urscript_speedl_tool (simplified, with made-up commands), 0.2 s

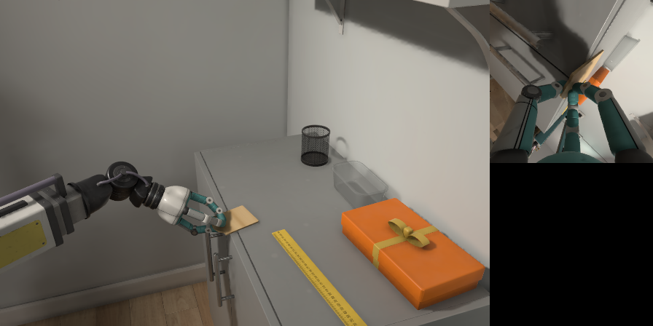R -82 622 836, 87 50 0, 50 -87 0, 6, tips 0 -14 146, 6 7 147, -6 7 147. Camera 1430, -2 48 88, 100 3 0

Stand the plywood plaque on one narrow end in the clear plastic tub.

speedl(in_tool([0.000, 0.062, -0.035, -0.03, 0.00, 0.00]), a=5)
rq_move(255)
set_thumb([0.000, 0.009, -0.006])
set_index([-0.012, -0.005, -0.010])
set_middle([0.012, -0.008, -0.010])
